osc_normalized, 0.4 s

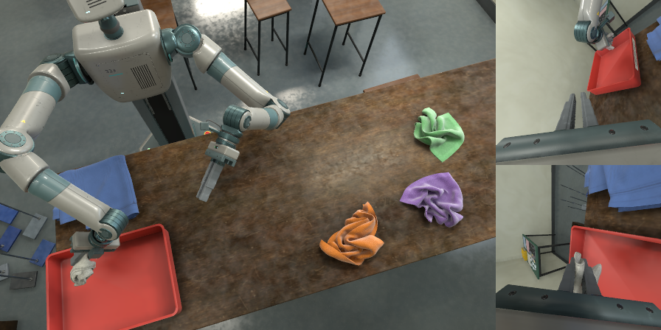R 739 -292 179, 11 -74 -67, 5 68 -74, 14. L 690 162 319, 70 -63 -33, -63 -35 -69, 13. Base. Camera 1030 245 1238, -40 8 -91, 27 96 -4

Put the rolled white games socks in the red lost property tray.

[0.011, -0.050, -0.056, -0.001, 0.025, -0.004, 0.87, 0.000, 0.000, 0.000, 0.000, 0.000, 0.000, 0.79, 0.000, 0.000, 0.000]
